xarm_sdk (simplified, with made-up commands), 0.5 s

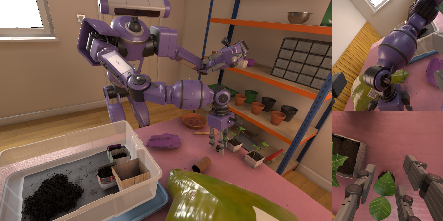R 691 189 44, 20 10 -97, 7 -99 -9, 41. L 514 258 377, 30 -94 -18, -88 -20 -43, 128. Camera 1076 -383 569, -73 47 -49, 52 85 6
right.set_servo_cartesian([691.2, 188.6, 43.7, -174.5, -11.7, 2.6])
right.set_gripper_position(271)
left.set_servo_cartesian([514.2, 258.0, 377.2, -113.1, -62.3, -141.7])
left.set_gripper_position(850)

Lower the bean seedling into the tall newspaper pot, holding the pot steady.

right.set_servo_cartesian([691.3, 188.4, 43.7, -174.5, -11.7, 2.6])
right.set_gripper_position(132)
left.set_servo_cartesian([514.2, 257.9, 377.2, -113.1, -62.3, -141.7])
